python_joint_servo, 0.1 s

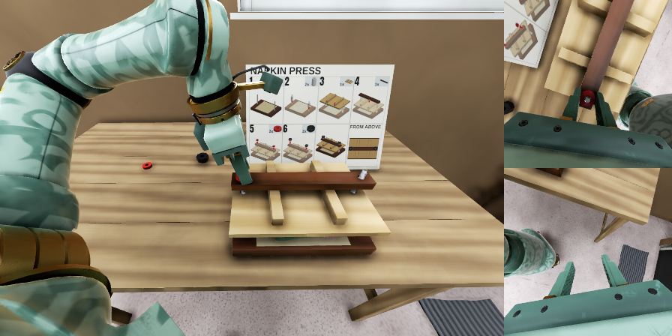R joints 144 101 -83 141 155 -117 20, 363 -341 148, 34 25 -91, 87 -45 20, 50. L joints 135 61 -84 135 146 -107 63, 419 194 143, 17 -18 -97, -73 -68 0, 27. Torso joints 142. Base. Head 34 41. Camera 232 48 359, 62 43 -66, 57 -82 0
right.servo_j([2.513, 1.768, -1.456, 2.456, 2.701, -2.046, 0.348])
right.gripper.move(0.050)
left.servo_j([2.359, 1.062, -1.473, 2.349, 2.544, -1.859, 1.107])
left.gripper.move(0.027)
torso.move(0.142)
base.move(0.000, 0.000, 0.000)
head.move(0.601, 0.720)

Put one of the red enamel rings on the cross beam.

right.servo_j([2.513, 1.767, -1.457, 2.455, 2.700, -2.045, 0.347])
left.servo_j([2.343, 1.066, -1.475, 2.357, 2.523, -1.849, 1.103])
left.gripper.move(0.000)
head.move(0.598, 0.721)
